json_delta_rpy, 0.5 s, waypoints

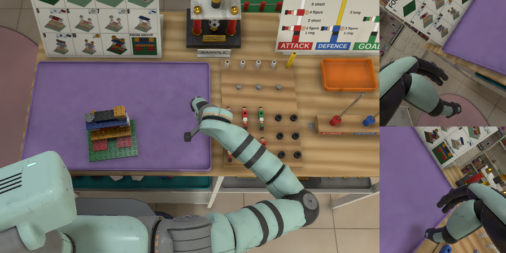R 434 -261 923, 0 0 -100, 95 30 0, 39, tips 13 13 104, 20 65 105, 5 65 105. L 431 401 922, 1 -1 -100, -96 29 -1, 44, tips 13 -11 105, 20 -67 106, 5 -68 106. Base. Camera 19 -237 1949, 35 0 -94, 1 -100 0

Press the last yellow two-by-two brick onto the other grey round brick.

{"right": {"position": {"x": 1.0, "y": -103.2, "z": 0.4}, "rotation": {"roll": 0.1, "pitch": 0.0, "yaw": 0.0}, "thumb": {"thumb_x": 0.1, "thumb_y": -0.9, "thumb_z": 0.0}, "index": {"index_x": -0.1, "index_y": 0.7, "index_z": 0.0}, "middle": {"middle_x": 0.0, "middle_y": -0.2, "middle_z": 0.0}}, "left": {"position": {"x": -0.4, "y": -0.8, "z": 0.4}, "thumb": {"thumb_x": 0.0, "thumb_y": -0.3, "thumb_z": 0.0}, "index": {"index_x": -0.1, "index_y": 0.7, "index_z": -0.7}, "middle": {"middle_x": 0.0, "middle_y": 0.6, "middle_z": 0.3}}, "base": {"forward": 0.1, "left": -0.1, "turn_left": 0.0}}
